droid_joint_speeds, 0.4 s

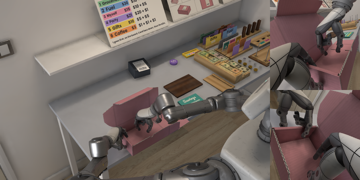R joints 51 28 -63 100 33 -67 46, 644 20 61, -2 0 -100, 84 54 -2, 18, tips 15 27 134, 16 75 135, 7 47 80, -11 44 71. L joints 55 57 -89 87 -2 15 94, 643 135 53, -5 -49 -87, -71 63 -31, 25, tips 14 -22 134, 16 -80 136, 6 -47 80, -11 -44 71. Torso joints 704. Base. Camera -199 664 1198, 63 -45 -63, -60 -80 -3

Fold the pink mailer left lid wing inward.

[-0.03, -0.05, -0.05, -0.15, 0.00, 0.13, -0.07, 0.81, 0.001, 0.008, -0.001, 0.000, -0.002, -0.001, 0.000, 0.000, 0.000, 0.000, 0.000, 0.000, 0.00, 0.00, 0.00, 0.00, 0.00, 0.00, 0.00, 0.77, 0.000, 0.000, 0.000, 0.000, 0.000, 0.000, 0.001, 0.000, -0.003, 0.000, 0.000, 0.000, 0.000, 0.000, 0.000, 0.000]
